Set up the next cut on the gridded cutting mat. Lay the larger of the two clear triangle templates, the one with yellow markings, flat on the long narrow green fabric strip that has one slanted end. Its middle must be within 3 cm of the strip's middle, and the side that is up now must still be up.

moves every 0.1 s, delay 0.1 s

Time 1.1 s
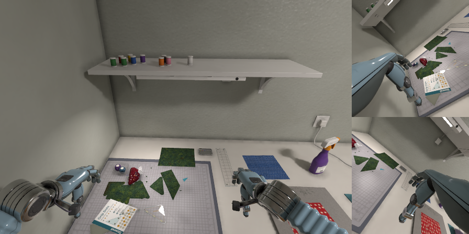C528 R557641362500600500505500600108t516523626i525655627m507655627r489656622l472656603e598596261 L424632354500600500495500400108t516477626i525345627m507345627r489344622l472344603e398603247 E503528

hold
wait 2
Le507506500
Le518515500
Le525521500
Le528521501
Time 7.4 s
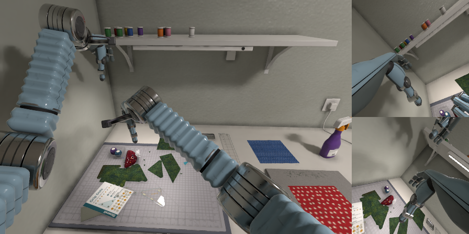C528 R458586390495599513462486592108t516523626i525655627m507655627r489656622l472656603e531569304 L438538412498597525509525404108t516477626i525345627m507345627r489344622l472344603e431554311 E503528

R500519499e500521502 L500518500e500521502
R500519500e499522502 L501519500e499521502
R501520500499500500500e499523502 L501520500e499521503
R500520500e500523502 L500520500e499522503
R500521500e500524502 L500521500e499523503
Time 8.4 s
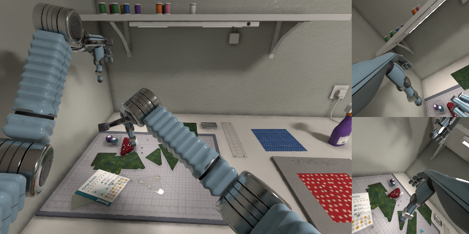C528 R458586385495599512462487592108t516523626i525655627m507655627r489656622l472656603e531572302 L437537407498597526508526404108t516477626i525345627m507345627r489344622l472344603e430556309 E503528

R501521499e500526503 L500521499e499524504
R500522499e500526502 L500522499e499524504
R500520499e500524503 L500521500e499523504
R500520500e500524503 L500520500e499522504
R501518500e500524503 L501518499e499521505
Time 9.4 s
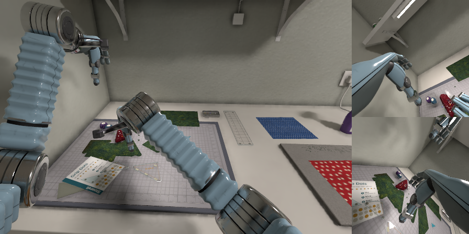C528 R458586378494599512462487592108t516523626i525655627m507655627r489656622l472656603e531576298 L437538400498597525508525404108t516477626i525345627m507345627r489344622l472344603e428559306 E503528

R500520500e499526504 L501520499e498524505
R500520499e499526504 L501520499e499523506
R500519499e499526504 L500519499e499522506
R500519499e499526504 L500518499e498522506
R500517500e498525505 L500517499e499521507
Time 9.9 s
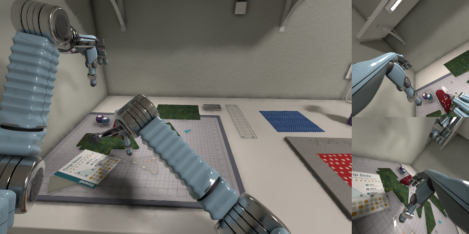C528 R457585373494599512462487592108t516523626i525655627m507655627r489656622l472656603e530579295 L437537395498597526509526404108t516477626i525345627m507345627r489344622l472344603e427561304 E503528

R501514500e498523506 L500514499e499519508
R500510499e498519504 L500510499e499514506
R500507499e498513502 L500506499e499509503
R500503499501500500500e498508500 L500503498e499505501
Re499504499
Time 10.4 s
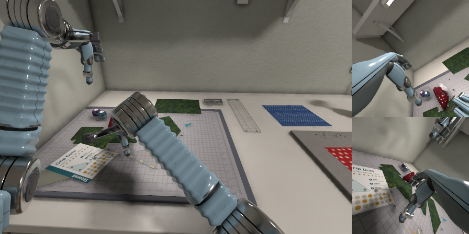C528 R457582369494599512462486592108t516523626i525655627m507655627r489656622l472656603e529581294 L436534391498597526509526404108t516477626i525345627m507345627r489344622l472344603e426561304 E503528

R500501499 L501501500
hold
hold
hold
Re506496504 L500500499
R500500500e517487511 L500500499
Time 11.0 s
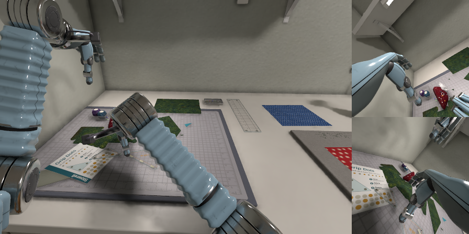C528 R457582369495599513462486592108t516523626i525655627m507655627r489656622l472656603e528582293 L437534391498597525508526404108t516477626i525345627m507345627r489344622l472344603e426561304 E503528

Re524478515
Re525474515
Re523472514
Re521469513
Re518467511
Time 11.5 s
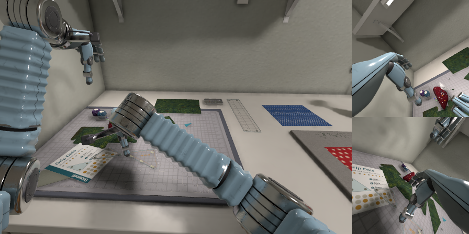C528 R457582369495599513462486592108t516523626i525655627m507655627r489656622l472656603e539570301 L436534391498597525508526404108t516477626i525345627m507345627r489344622l472344603e426561304 E503528

Re513471508
R501499499
hold
hold
hold
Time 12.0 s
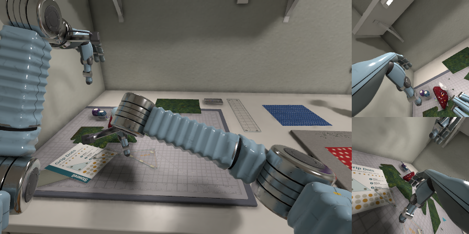C528 R457582369495599513462486592108t516523626i525655627m507655627r489656622l472656603e545559304 L436534391498597525508525404108t516477626i525345627m507345627r489344622l472344603e426561304 E503528

R500501499
R501503497
R501504496
R501505498
R501505499
R500505499
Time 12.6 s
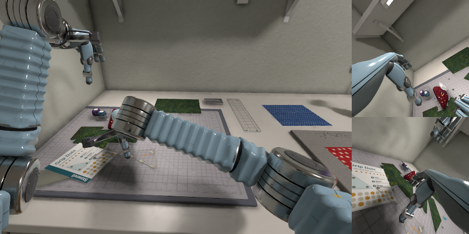C528 R458583368495599513462486592108t516523626i525655627m507655627r489656622l472656603e545561304 L436534391498597525508525404108t516477626i525345627m507345627r489344622l472344603e426561304 E503528

R500505499
R500506499
R501505499
R500504499
R500505500
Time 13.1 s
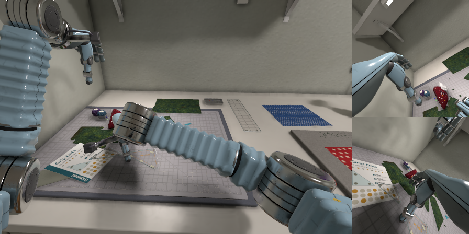C528 R458586367494599513462486592108t516523626i525655627m507655627r489656622l472656603e546562303 L436534391498597525508525404108t516477626i525345627m507345627r489344622l472344603e426561304 E503528

R500499500
L500500500
hold
R501500499
hold
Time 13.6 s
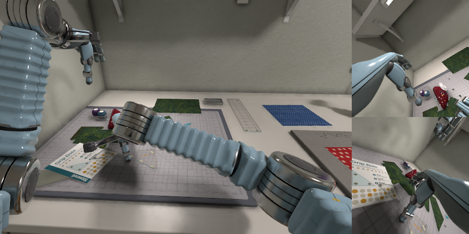C528 R458586367495599512462487592108t516523626i525655627m507655627r489656622l472656603e545562303 L436534391498597525508525404108t516477626i525345627m507345627r489344622l472344603e426561304 E503528

hold
R502499502
R503499505
R504499510
R505499514
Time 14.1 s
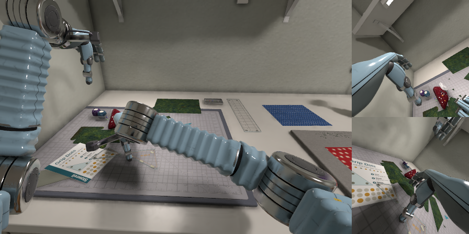C528 R458586369495599513462486592108t516523626i525655627m507655627r489656622l472656603e546562303 L436534391498597525508525404108t516477626i525345627m507345627r489344622l472344603e426561304 E503528

R507500515
R509500515
R511499515
R512499513
R513500512
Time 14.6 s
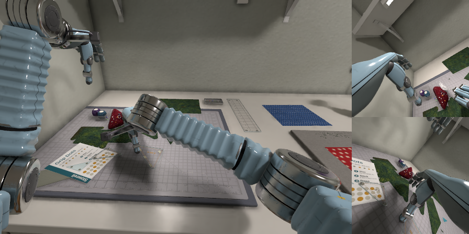C528 R463586377495599512462486592108t516523626i525655627m507655627r489656622l472656603e547561303 L436534391498597525508525404108t516477626i525345627m507345627r489344622l472344603e426561304 E503528

R515500511
R515500509
R515500508
R517499507
R517499505
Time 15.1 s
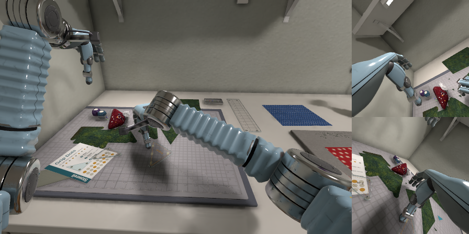C528 R471586383495599513462486592108t516523626i525655627m507655627r489656622l472656603e551561303 L436534391498597525508525404108t516477626i525345627m507345627r489344622l472344603e426561304 E503528

R514500502
R511500501
R506500500
R503499500e503496500
hold
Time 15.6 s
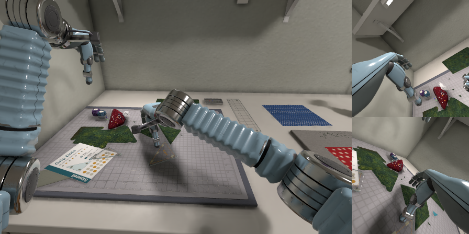C528 R477586384494599513462486592108t516523626i525655627m507655627r489656622l472656603e556562303 L436534391498597525508525404108t516477626i525345627m507345627r489344622l472344603e426561304 E503528

hold
hold
hold
R499493498500498499500
R498488497499495499500
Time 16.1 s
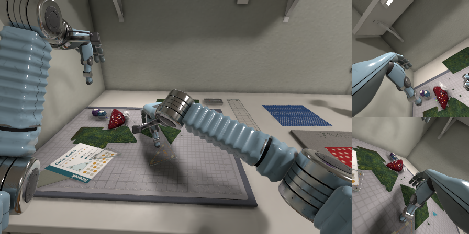C528 R477586384495599513462486591108t516523626i525655627m507655627r489656622l472656603e557561303 L436534391498597525508525404108t516477626i525345627m507345627r489344622l472344603e426561304 E503528

R501489495498490498500
R505493492498486497500
R509495489498484497500
R511496486497484497500
R513497483496484497500
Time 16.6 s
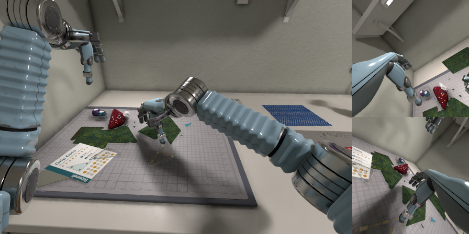C528 R479582380497600508441492581108t516523626i525655627m507655627r489656622l472656603e561557303 L436534391498597525508525404108t516477626i525345627m507345627r489344622l472344603e426561304 E503528

R515498480497484497500
R517499478497484498500
R518501477496484497500
R518502477496484497500
R518502477496484497500
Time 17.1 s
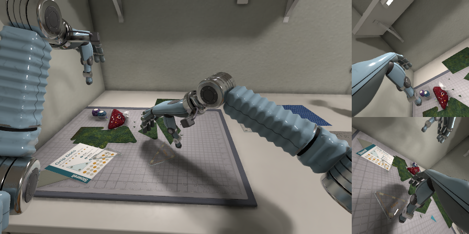C528 R488581368501600503419500559108t516523626i525655627m507655627r489656622l472656603e572556300 L436534391498597525508525404108t516477626i525345627m507345627r489344622l472344603e426561304 E503528

R516505479496484497500
R514506482497484497500
R510506487497487497500
R506506492498492498500
R502504496
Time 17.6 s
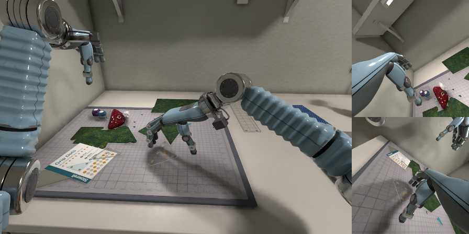C528 R495584359506600499407506535108t516523626i525655627m507655627r489656622l472656603e577557297 L436534391498597525508525404108t516477626i525345627m507345627r489344622l472344603e426561304 E503528

R501502499499499500500
hold
hold
R501502500500501499500
R501505501
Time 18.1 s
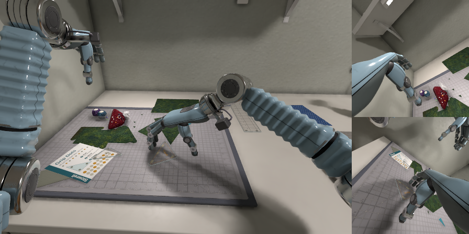C528 R496585359506600498406507534108t516523626i525655627m507655627r489656622l472656603e577558297 L436534391498597525508525404108t516477626i525345627m507345627r489344622l472344603e426561304 E503528

R501505501500501500500
R500504500500501500500
hold
hold
R500500500
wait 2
R503500498
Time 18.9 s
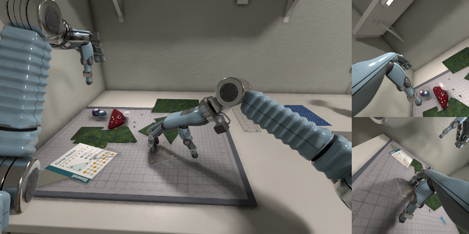C528 R496587359507600498407507535108t516523626i525655627m507655627r489656622l472656603e577558297 L436534391498597525508525404108t516477626i525345627m507345627r489344622l472344603e426561304 E503528

R507500497
R508500493
R508500490e513499494
R508500489
R508500489500501500500
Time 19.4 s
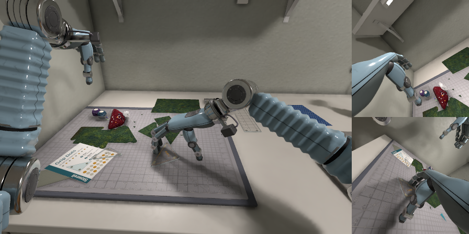C528 R500587356507600498407507535108t516523626i525655627m506656627r489656622l472656603e581558295 L436534391498597525508525404108t516477626i525345627m507345627r489344622l472344603e426561304 E503528

R508500490500506500500
R508500491499511500500
R507500491499514500500
R507500491500514500500
R507500491500514500500
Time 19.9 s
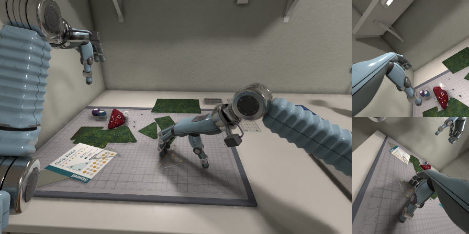C528 R504587351506600497414507551108t516523626i525655627m506656627r489656622l472656603e589558290 L436534391498597525508525404108t516477626i525345627m507345627r489344622l472344603e426561304 E503528

R506499490500514500500
R506499490500514500500
R506500489499513500500
R509501487499508500500
R513500485
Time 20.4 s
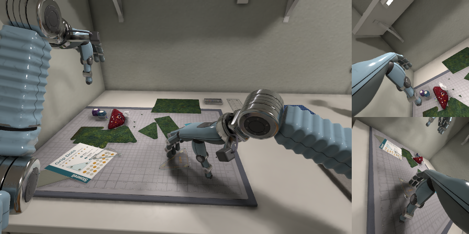C528 R507587345504600496430506571108t516523626i525655627m506656627r489656622l472656603e595557286 L436534391498597525508525404108t516477626i525345627m507345627r489344622l472344603e426561304 E503528

R515500485
R515500485
R514500485
R514500484m500499501
R515501484
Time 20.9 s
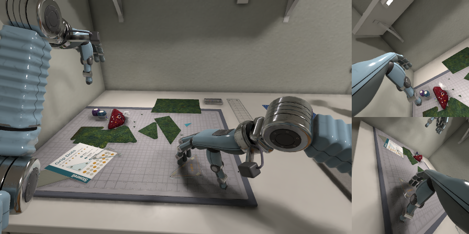C528 R515587337504600496430506571108t516523626i525656627m506656627r489656622l472656603e603556278 L436534391498597525508525404108t516477626i525345627m507345627r489344622l472344603e426561304 E503528

R514500485m500498501e514491484
R512500487499500499500
R509501490
R505501494m500498500
hold
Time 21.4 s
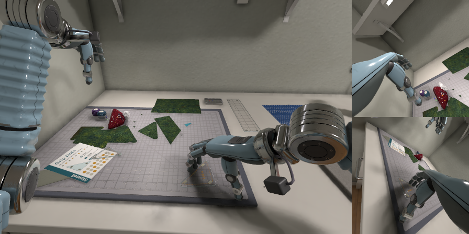C528 R521587331505600496430506571108t516523626i525656627m506656627r489656622l472656603e610553270 L436533391498597525508525404108t516477626i525345627m507345627r489344622l472344603e426561304 E503528

hold
R500500500
R501500499
R503500497500502500500
R505500494500505500500m500498501
R509500489
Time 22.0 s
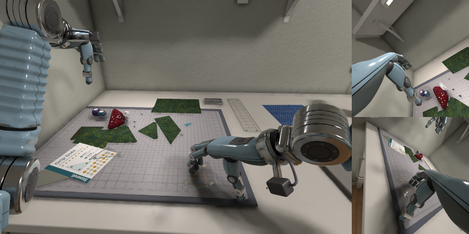C528 R522587330505600496431506572108t516523626i525656627m506655627r489656622l472656603e611552269 L436533391498597525508525404108t516477626i525345627m507345627r489344622l472344603e426561304 E503528

R513500486
R515500485
R515500485
R514500484
R514500485m500499500
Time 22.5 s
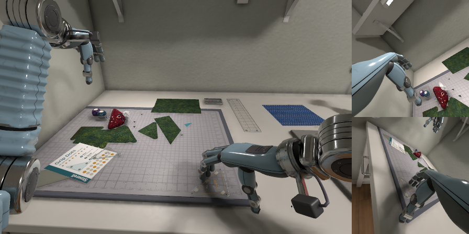C528 R529587323504600496434506574108t516523626i525656627m506655627r489656622l472656603e617548259 L436533391498597525508525404108t516477626i525345627m507345627r489344622l472344603e426561304 E503528

R512500488
R509500490m500500501
R505500494m500500501
hold
Rm500499500
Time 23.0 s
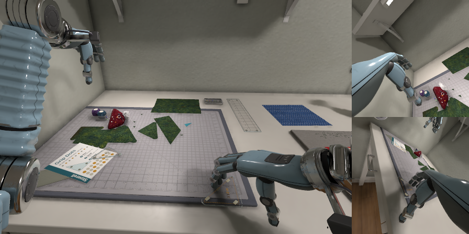C528 R534586317504600496433506574108t516523626i525656627m506655628r489656622l472656603e620542250 L436533391498597525508525404108t516477626i525345627m507345627r489344622l472344603e426561304 E503528

R500501500
R499501500499501500500
R494501498499505499500
R489501496500507499500
R495500494500501500500
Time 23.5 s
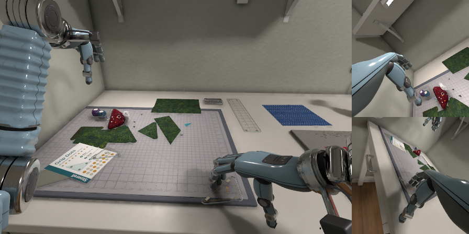C528 R532587317505600495437507577108t516523626i525655627m506655627r489656622l472656603e620543251 L436533391498597525508525404108t516477626i525345627m507345627r489344622l472344603e426561304 E503528

R505500492500494500500
R508500493
R505499496
R501500499499499500500m500500499
R500500500
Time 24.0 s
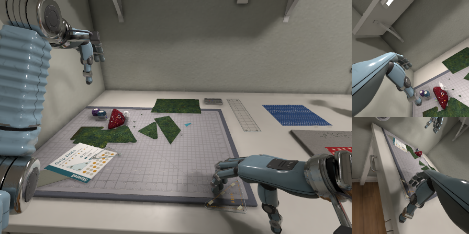C528 R534587314505600495434507575108t516523626i525655627m506655628r489656622l472656603e621540248 L437533391498597525508525404108t516477626i525345627m507345627r489344622l472344603e426561304 E503528

Rm500501500
hold
R500498500
R498492501501498500500
R496485502503495500500
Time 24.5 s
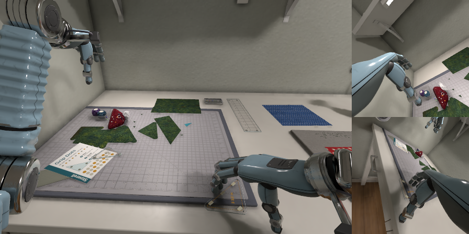C528 R534586314505600495433507574108t516523626i525655627m506656627r489656622l472656603e621540248 L436533391498597525508525404108t516477626i525345627m507345627r489344622l472344603e426561304 E503528

R494485501504489500500
R494488500506485501500
R493491500507483501500
R493494500507482500500
R492496500506482500500
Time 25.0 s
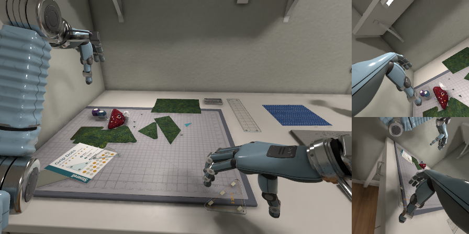C528 R530579315504600506417500556108t516523626i525655627m506656627r489656622l472656603e621540248 L436533391498597525508525404108t516477626i525345627m507345627r489344622l472344603e426561304 E503528

R491499499506483501500
R490501499507483501500
R491503500507483500500
R492504501505486500500
R494503500504490500500
